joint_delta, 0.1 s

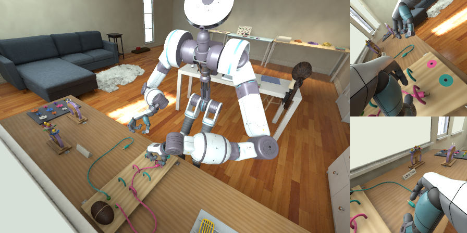R joints 17 37 -37 141 -21 -95 118, 500 -168 117, 53 30 -79, 48 -88 -1, 23, tips 24 28 133, 25 89 135, 9 54 93. L joints 55 39 -51 110 71 -68 -41, 575 38 71, 7 -1 -100, 0 100 -1, 14, tips 24 -34 133, 26 -83 135, 8 -54 93. Torso joints 500. Base. Camera 1014 422 813, -68 -43 -59, -57 82 5

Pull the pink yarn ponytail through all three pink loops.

R499500499499499501501501t500500500i500500500m500500500 L472532495558431551505498t500499499i500502500m500500500 B500500500
